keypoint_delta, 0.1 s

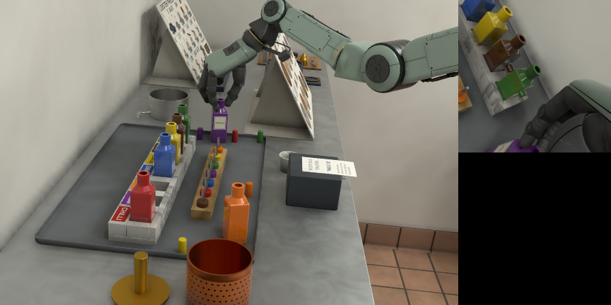R 8 478 1428, -8 97 24, -95 0 -32, 16, tips 19 35 149, 32 70 151, 8 72 150, -13 48 80. Base. Camera 594, 3 40 92, 100 -6 0

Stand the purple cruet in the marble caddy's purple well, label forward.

R500500500496500499504500502t501500500i499500500m500495500r500500500 B500500500
